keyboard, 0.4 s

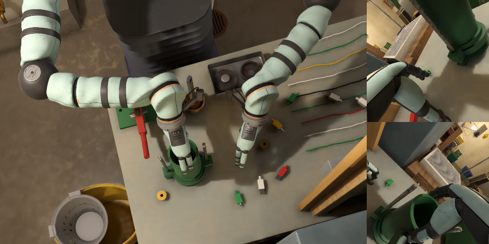R -102 1120 293, -2 100 1, 18 2 -98, 73, tips 13 -1 105, 21 83 105, 5 85 105. L 49 1231 332, -1 100 -2, 26 2 97, 81, tips 12 10 103, 19 -86 105, 5 -89 105. Base. Camera 1303, -9 94 32, 100 9 0

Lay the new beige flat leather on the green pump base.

R> z8 thumb 0 -6 -1 index -1 6 0 middle 0 7 0
